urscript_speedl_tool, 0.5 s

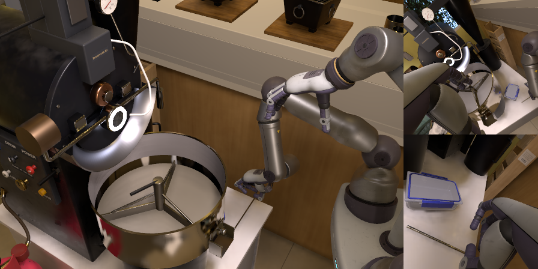R 200 1214 1045, 0 100 -4, -79 2 61, 8, tips 17 30 113, 25 72 114, 6 36 98, -11 31 88. L 229 565 722, 0 100 0, 84 0 -55, 106, tips 17 12 136, 28 -115 137, 6 -116 138, -18 -116 134. Camera 1293, 0 65 76, 100 -1 0

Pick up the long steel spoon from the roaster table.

speedl(in_tool([0.000, -0.001, 0.017, -0.02, -0.04, 0.04]), a=5) # right
rq_move(236) # right
set_thumb([0.000, 0.000, 0.000]) # right
set_index([0.000, 0.000, 0.000]) # right
set_middle([0.000, 0.000, 0.000]) # right
set_ring([0.000, 0.000, 0.000]) # right
speedl(in_tool([0.000, 0.000, 0.000, 0.00, 0.00, 0.00]), a=5) # left
rq_move(0) # left
set_thumb([0.000, 0.000, 0.000]) # left
set_index([0.000, 0.000, 0.000]) # left
set_middle([0.000, 0.000, 0.000]) # left
set_ring([0.000, 0.000, 0.000]) # left
